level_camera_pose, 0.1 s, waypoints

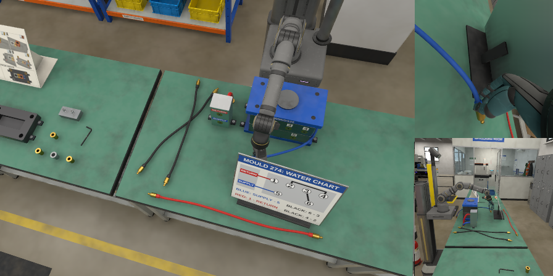R 115 1151 420, -27 93 25, 21 32 -92, 7, tips 13 27 104, 18 48 107, 3 47 105. Base. Camera 1268, -6 91 41, 100 7 0
R529788355473593525521532408007t500500500i500500500m500500500 B500500500

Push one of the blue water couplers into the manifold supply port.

R529788355473593526521532408000t503525490i498479491m501492496 B500500499
